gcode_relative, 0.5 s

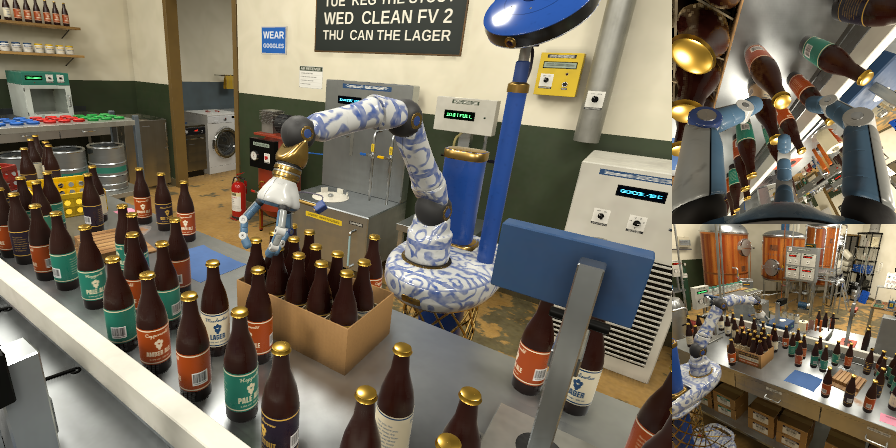R 666 -115 270, 41 1 -91, 91 1 41, 56, tips 0 -36 146, 31 18 147, -31 18 147. Base. Camera 1250 480 632, -77 -54 -34, -59 80 5

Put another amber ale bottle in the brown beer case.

G91 G1 X11.9 Y1.0 Z-28.8 A-0.2 B-1.0 C-0.5 S45.4
M100 (thumb) 0.0 5.0 0.0
M100 (index) -4.2 -3.3 0.7
M100 (middle) 4.0 -2.9 0.1
